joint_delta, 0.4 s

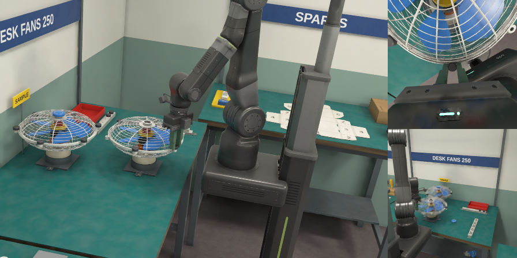R joints -35 15 131 0 34 65, 283 75 152, 1 0 -100, -51 -86 -1, 21. Torso joints 491. Base. Camera 60 1593 865, 10 -92 -39, -98 -15 12

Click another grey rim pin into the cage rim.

R500498501500502500515 B500500500
